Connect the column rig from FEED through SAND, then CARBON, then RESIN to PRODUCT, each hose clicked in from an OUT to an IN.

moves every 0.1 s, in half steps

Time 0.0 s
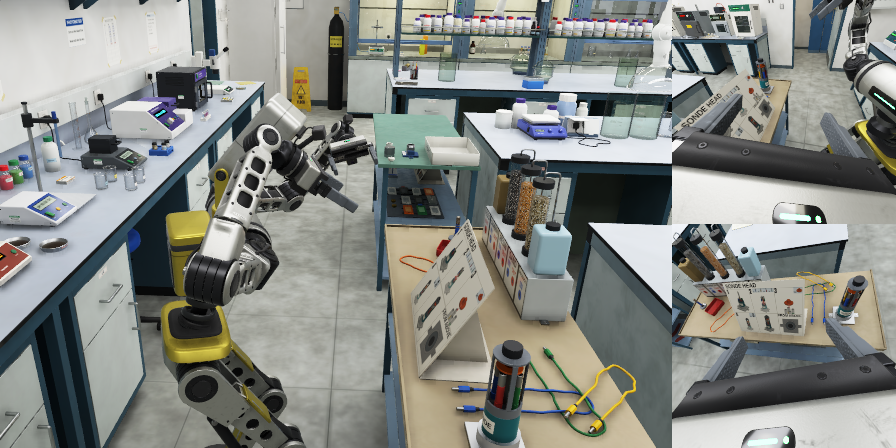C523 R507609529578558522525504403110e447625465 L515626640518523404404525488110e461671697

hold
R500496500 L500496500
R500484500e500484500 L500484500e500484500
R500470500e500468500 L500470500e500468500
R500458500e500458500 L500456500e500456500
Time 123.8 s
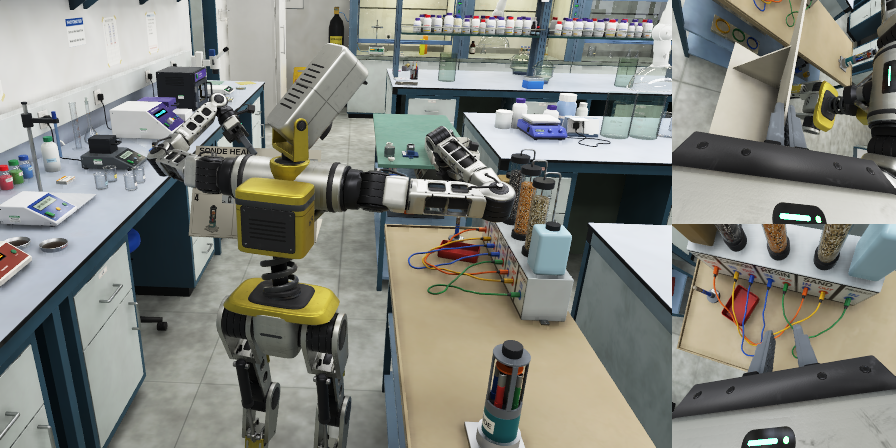C523 R600652648546587520540500408027e599627573 L437635700560567456490452413003e371631668

B500500436
B500500432
B500500428
R501500498 L501498498 B500500424
B500500422
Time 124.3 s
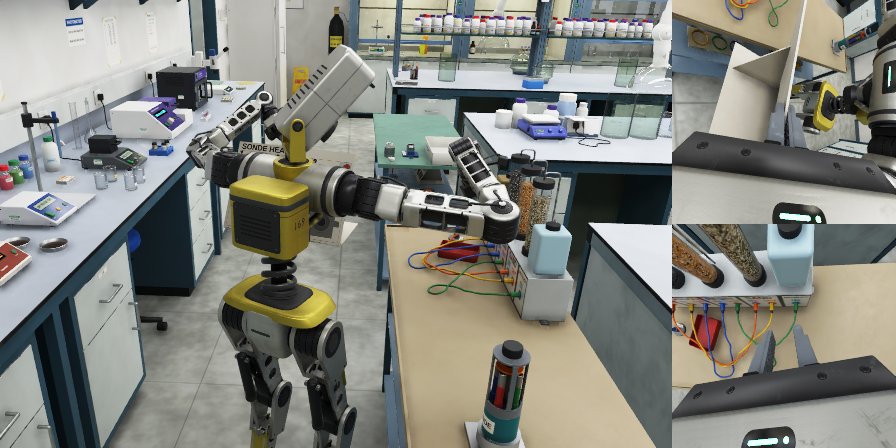C523 R612652612549587508515500401027e592627539 L468635704547567442468452418003e396631690

B500500419
B500500417
B500500416
B500500415
B500500414
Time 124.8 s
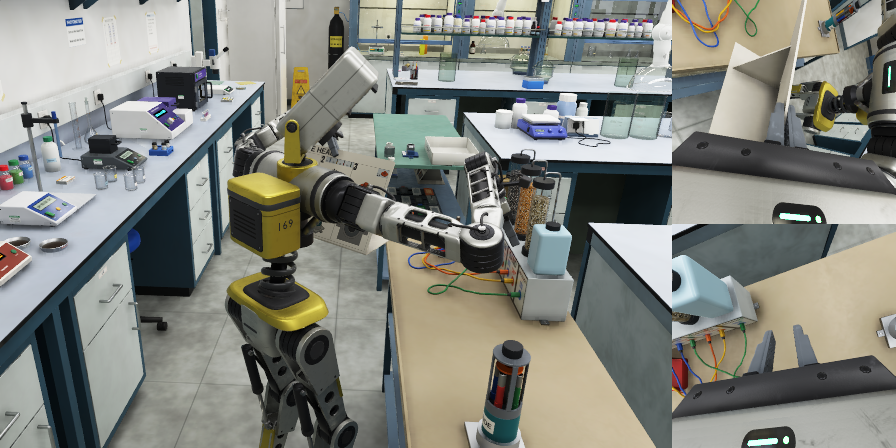C523 R614652571549587494488500401027e572627503 L501635699529567432447452430003e433631707

B500500414
B500500414
B500500415
B500500416
B500500418
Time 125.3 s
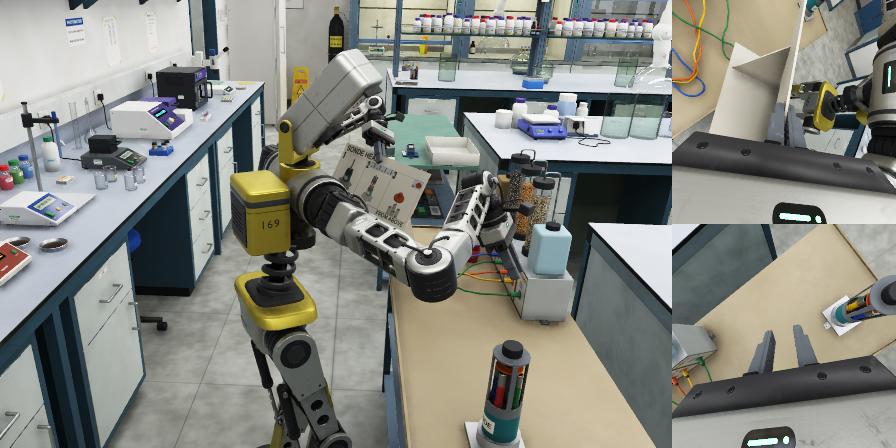C523 R602652525545587478457500410027e542627474 L536635683506567426427452451003e474631712

B500500420
B500500423
B500500426
B500500429
B500500433
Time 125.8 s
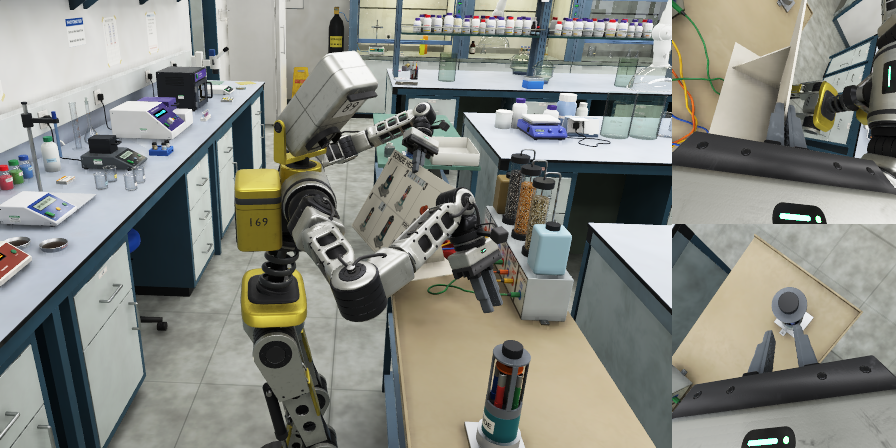C523 R577652486536587465431500428027e508627458 L564635657482567428416452476003e510631706

B500500438
B500500442
B500500447
B500500452
R502500501 L499498502 B500500457
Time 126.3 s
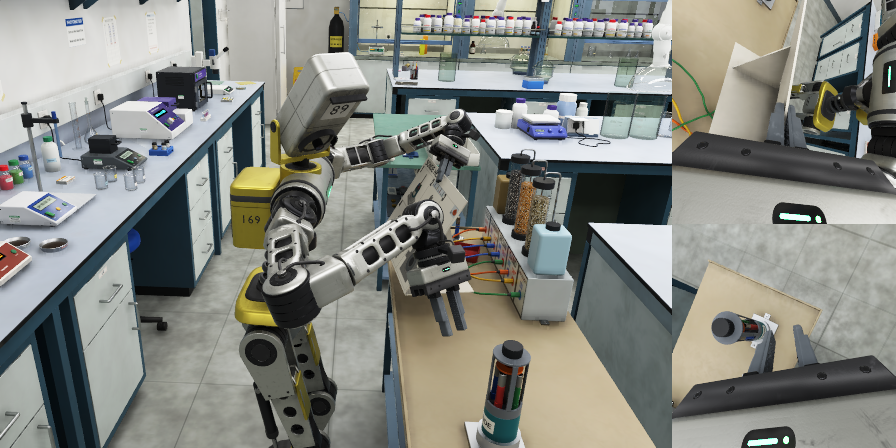C523 R554652466528587459417500444027e480627453 L577635635467567433413452494003e535631694

B500500462
B500500469
B500500475
B500500481
B500500487
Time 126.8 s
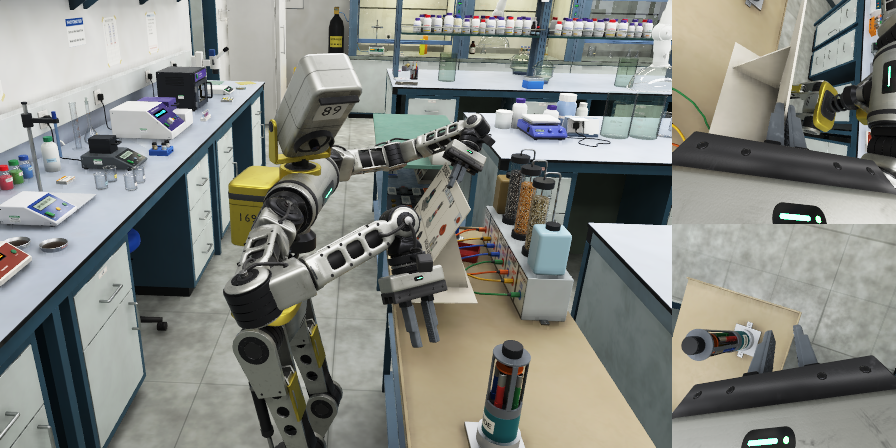C523 R541652457523587456411500454027e466627452 L582635623460567437412452504003e546631686

R502500501 L499500502 B500500493
hold
L499498502
hold
hold
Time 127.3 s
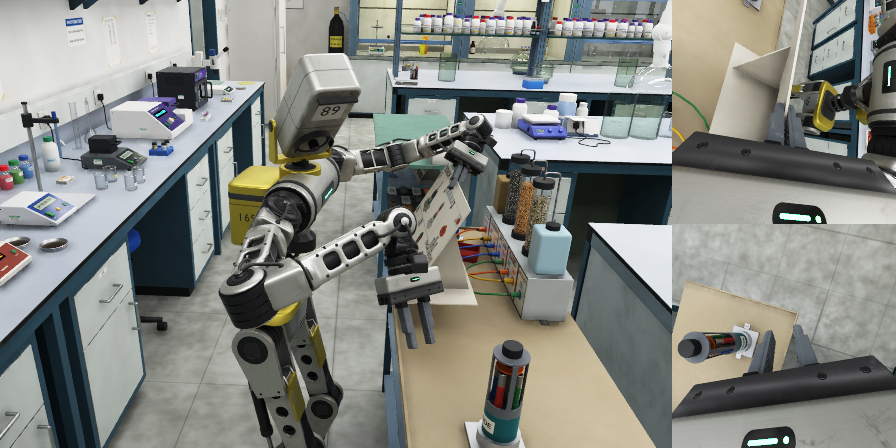C523 R540652456522587455411500455027e465627452 L583635622460567438413452505003e547631686

L500500496
L501504473e505492496
L500508445e516494484
L499514418e525502470
L500522400
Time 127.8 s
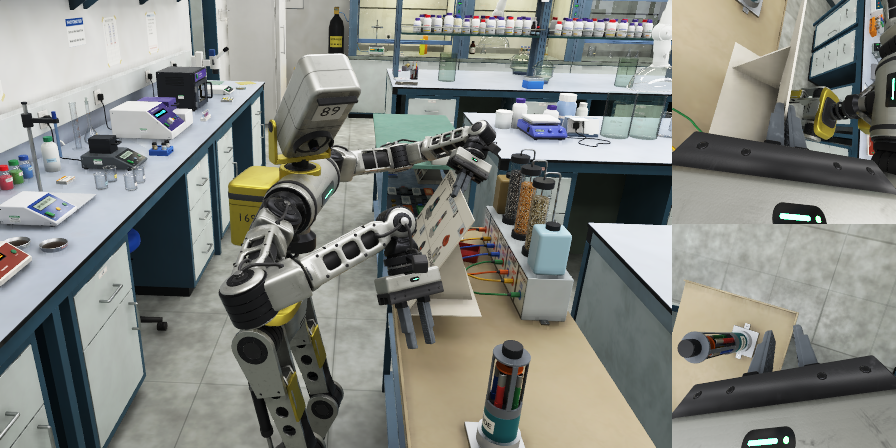C523 R540652456522587455411500455027e465627452 L583638608460567438412452505003e550630682

L503526394499502502500
L504528397
L502530408501502503500
L501532419
L502536428
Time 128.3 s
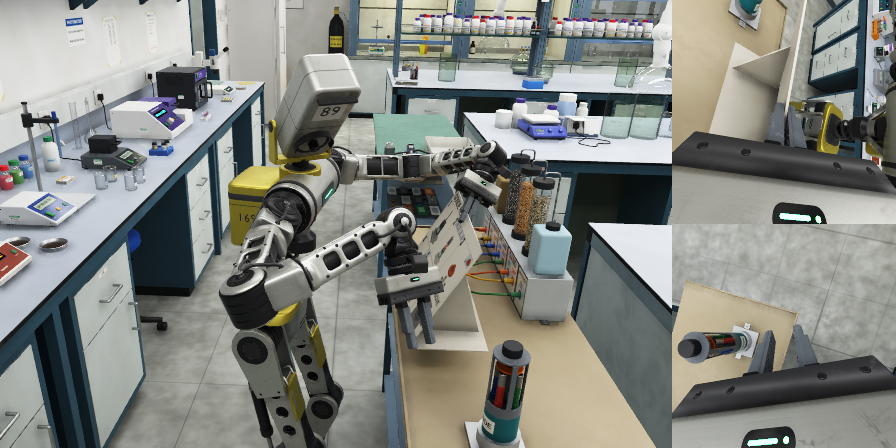C523 R540652456522587455411500455027e465627452 L583647583458567438413451506003e559634668

L502536437
L504538447
L505540457
L508544473
L512546486
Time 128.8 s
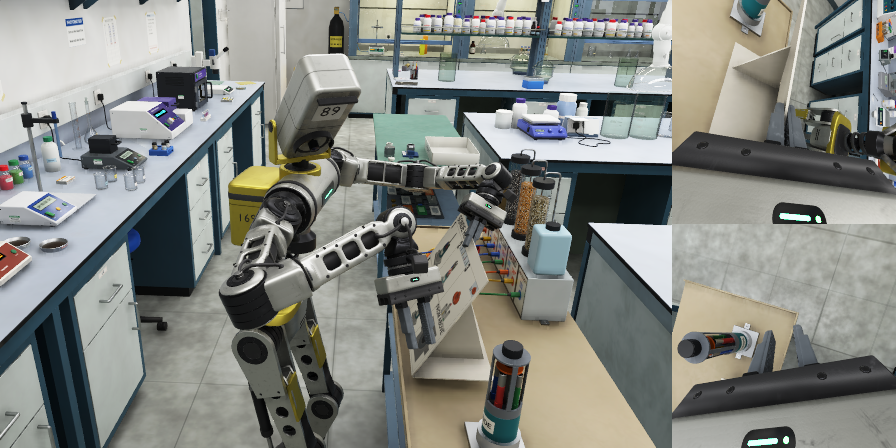C523 R540652456522587456411500455027e465627452 L585658571458567438413451506003e562639659

L516538504
L516528518
L515518526
L513512526
L513508523
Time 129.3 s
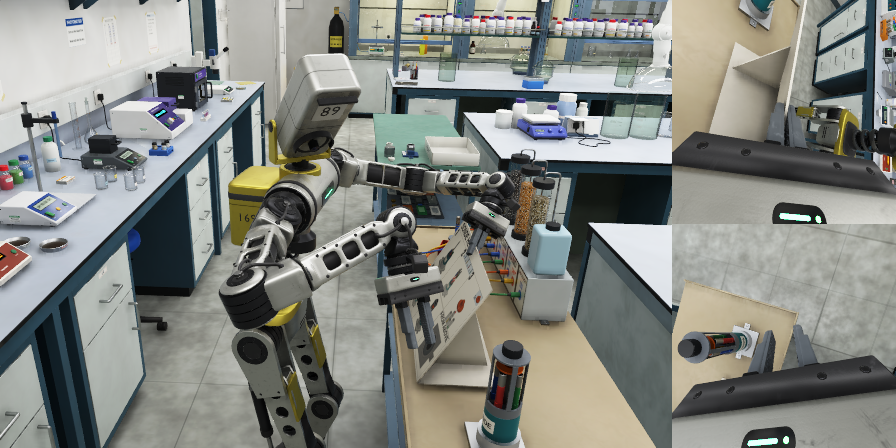C523 R540652456522587456411500455027e465627452 L589664576458567438413451506003e561642659

L512506520
L509506516
L507504513
L503502506
L502500501500502500540
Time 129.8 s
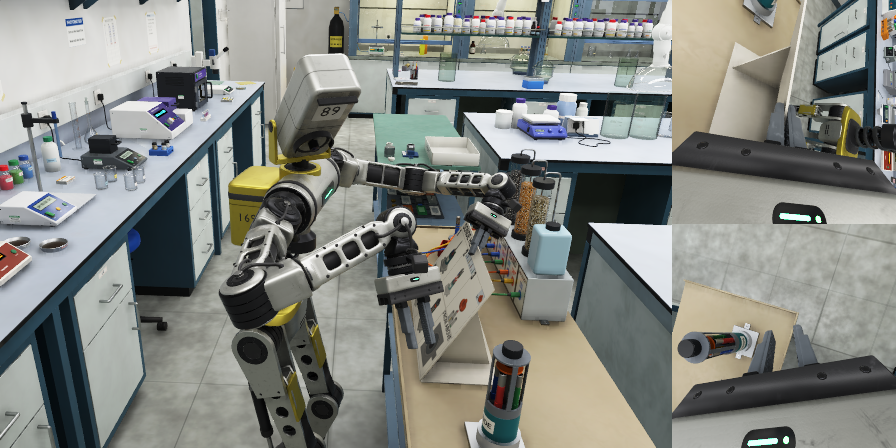C523 R540652456522587455411500455027e465627452 L591666580458567438413451506003e561642661

L500500500500502500540
L500500500500500500533
hold
hold
hold
L510486510502500501500
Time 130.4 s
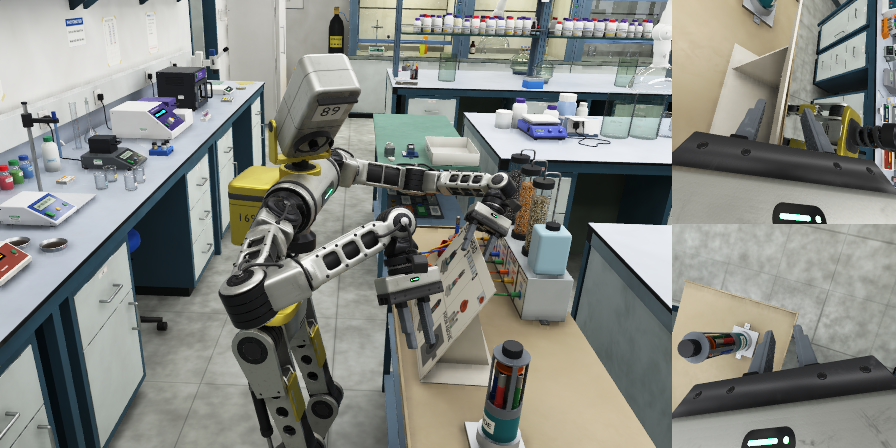C523 R540652456522587456411500455027e465627452 L591666579458567439413451507050e561642660

L522470523503500499500
L528448536506500497500e509458500
L524434545510500494500
L496424550
L463424551
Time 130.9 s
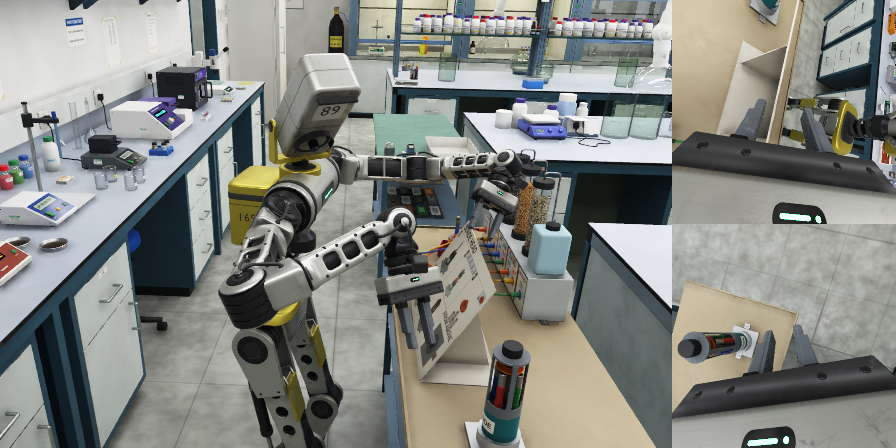C523 R540652456522587456411500455027e465627452 L596654588460571442412453504050e562633663

L447432544496500503500
L443444530493500505500
L456460517493500505500
L472472510494502503500
L485486506
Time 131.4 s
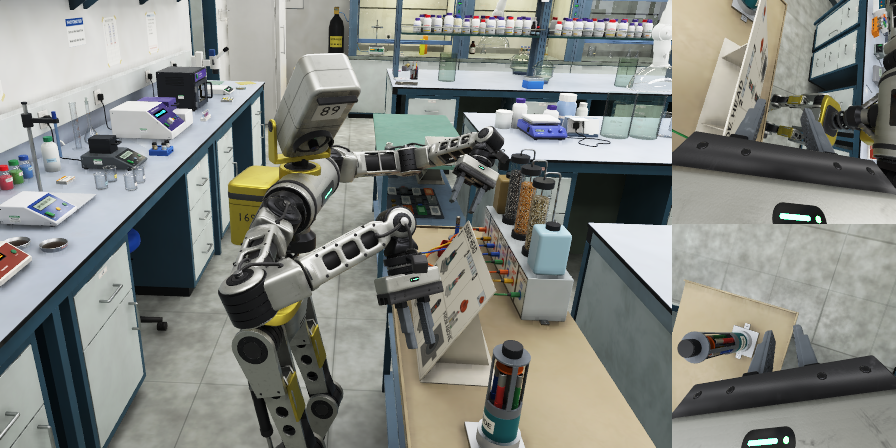C523 R540652456522587456411500455027e465627452 L583638597459567439413452506050e556631674

L495496502499500502500
L500500500
hold
hold
hold
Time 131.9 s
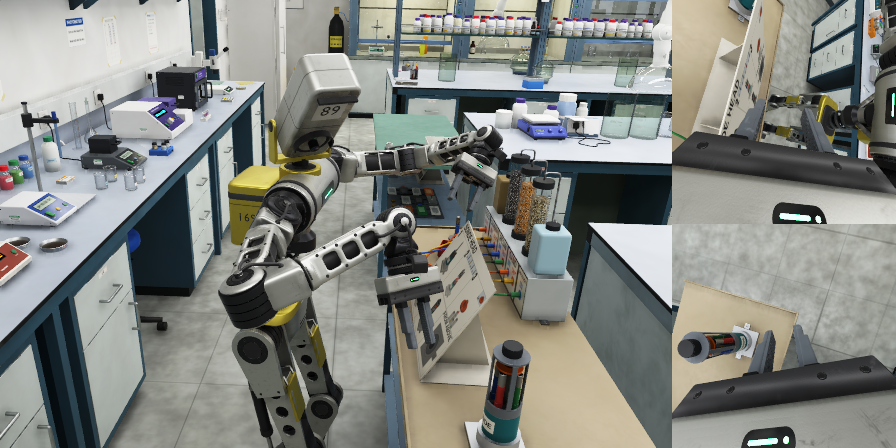C523 R540652456522587455411500455027e465627452 L583638597458567439413451506050e556631674

hold
hold
hold
hold
hold
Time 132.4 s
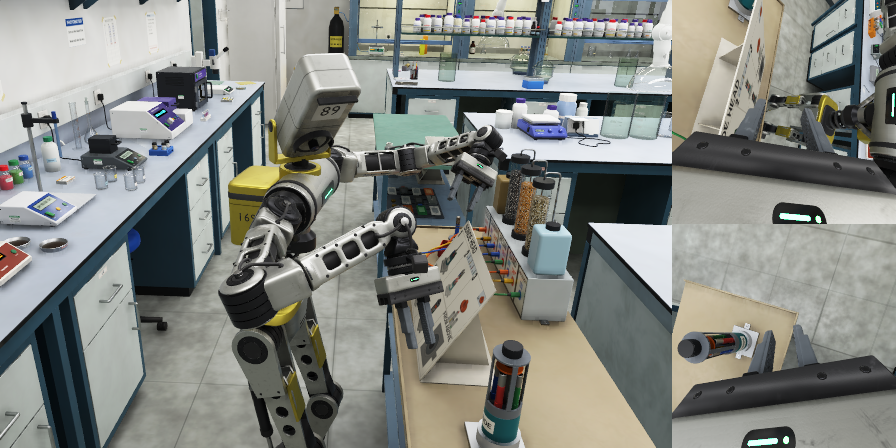C523 R540652456522587456411500455027e465627452 L583638597458567439413451506050e556631674

done
